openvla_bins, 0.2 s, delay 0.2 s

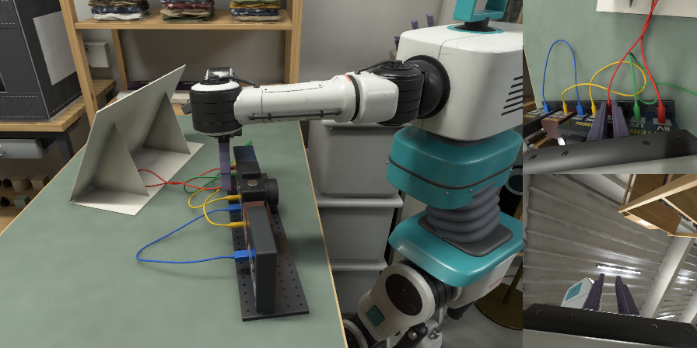R 421 -399 969, -38 -76 -52, -92 25 31, 26. L -88 29 927, 5 99 11, -13 -10 99, 11. Base. Camera 549, 1 -86 -51

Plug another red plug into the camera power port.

128 128 128 128 128 128 52 129 128 128 128 128 128 0 128 128 128
